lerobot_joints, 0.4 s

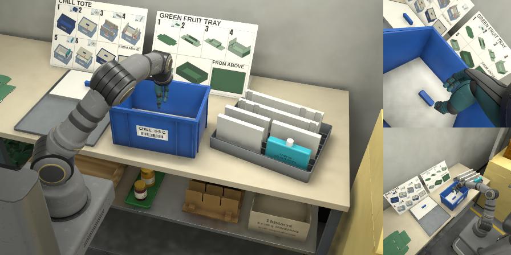R joints 66 36 57 97 -28 38 -7, 519 -133 1005, -18 1 -98, 98 9 -18, 35, tips 13 15 105, 18 63 105, 4 63 105. Torso joints 593. Base. Camera -626 -535 1885, 75 19 -63, 26 -96 2
{"j1.pos": 65.6, "j2.pos": 36.3, "j3.pos": 56.7, "j4.pos": 97.2, "j5.pos": -27.7, "j6.pos": 38.4, "j7.pos": -7.3, "grip.pos": 44, "thumb_x.pos": 12.7, "thumb_y.pos": 15.3, "thumb_z.pos": 104.6, "index_x.pos": 17.8, "index_y.pos": 63.2, "index_z.pos": 105.0, "middle_x.pos": 3.5, "middle_y.pos": 63.0, "middle_z.pos": 105.0, "t1.pos": 592.9, "forward.pos": 0.0, "left.pos": 0.0, "turn_left.pos": 0.0}

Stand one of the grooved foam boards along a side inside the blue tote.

{"j1.pos": 68.5, "j2.pos": 35.1, "j3.pos": 57.9, "j4.pos": 87.7, "j5.pos": -24.3, "j6.pos": 36.2, "j7.pos": -8.6, "grip.pos": 43, "thumb_x.pos": 13.3, "thumb_y.pos": 15.7, "thumb_z.pos": 104.4, "index_x.pos": 17.7, "index_y.pos": 62.5, "index_z.pos": 104.8, "middle_x.pos": 3.6, "middle_y.pos": 63.4, "middle_z.pos": 104.2, "t1.pos": 592.8, "forward.pos": 0.0, "left.pos": 0.0, "turn_left.pos": 0.0}
